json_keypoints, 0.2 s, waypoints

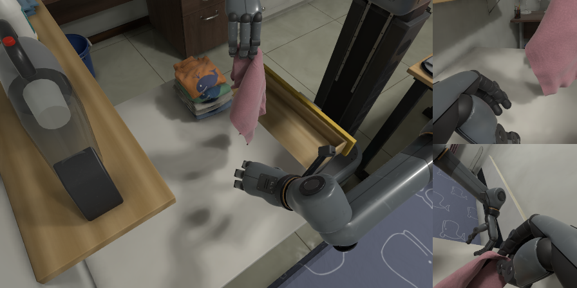R 520 32 1092, 11 18 -98, 52 83 21, 0, tips 18 44 121, 25 60 124, 6 60 124, -13 55 121. L 593 207 882, -40 -28 -87, -58 81 0, 37, tips 17 -20 124, 26 -74 125, 6 -74 124, -15 -74 121. Base. Camera 879 423 1496, -34 -47 -82, -81 58 0
{"right": {"points": [507.2, 11.1, 1209.2, 514.7, 24.0, 1089.7, 525.1, 40.6, 1093.8], "thumb": [18.4, 44.4, 120.5], "index": [24.7, 59.9, 124.4], "middle": [5.6, 59.9, 123.9], "ring": [-13.3, 55.2, 120.9]}, "left": {"points": [640.6, 241.1, 986.7, 575.9, 230.2, 882.2, 609.1, 184.0, 882.0], "thumb": [16.6, -20.2, 123.8], "index": [26.0, -73.6, 124.8], "middle": [5.6, -73.7, 124.4], "ring": [-15.0, -74.0, 121.2]}, "base": [0.0, 0.0, 0.000]}

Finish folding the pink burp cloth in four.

{"right": {"points": [517.6, 11.2, 1215.5, 521.9, 23.5, 1095.8, 529.2, 41.8, 1099.6], "thumb": [19.3, 54.9, 116.3], "index": [23.7, 49.0, 120.4], "middle": [5.6, 55.1, 122.0], "ring": [-13.4, 55.1, 120.9]}, "left": {"points": [642.1, 247.1, 977.1, 568.9, 224.0, 880.4, 605.8, 179.7, 880.3], "thumb": [16.7, -20.2, 123.9], "index": [25.9, -73.6, 124.8], "middle": [5.6, -72.9, 124.3], "ring": [-14.9, -74.1, 121.2]}, "base": [0.1, 0.0, 0.000]}
